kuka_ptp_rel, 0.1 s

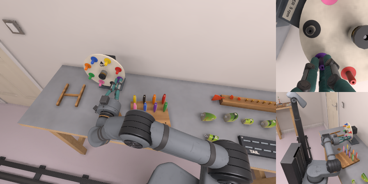R joints -11 -98 67 79 -128 107 131, 350 560 131, 92 39 1, -37 87 32, 12. Torso joints 722. Base. Camera 2 210 668, 51 33 -79, 55 -84 0

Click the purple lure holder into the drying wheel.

PTP_REL {A1 -0.05, A2 0.04, A3 0.03, A4 -0.05, A5 0.02, A6 -0.01, A7 -0.03}
GRIP(0.0)
